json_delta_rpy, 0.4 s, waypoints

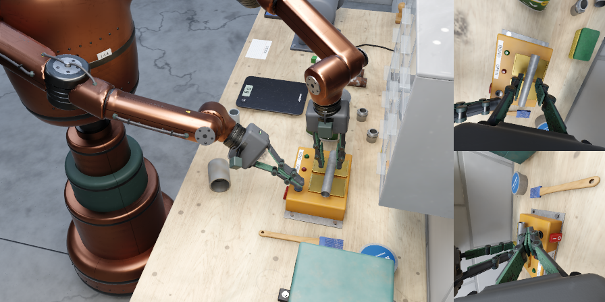R 744 337 94, 63 54 -55, -14 -62 -77, 0. L 742 443 110, 7 14 -99, 71 68 14, 33. Camera 1381 -191 1011, -63 33 -70, 49 87 -4

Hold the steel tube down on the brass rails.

{"right": {"position": {"x": 0.5, "y": 0.8, "z": -1.4}, "rotation": {"roll": -0.3, "pitch": -0.2, "yaw": 0.0}}, "left": {"position": {"x": -1.2, "y": 0.0, "z": 2.6}, "rotation": {"roll": -0.4, "pitch": 0.0, "yaw": 0.0}}}
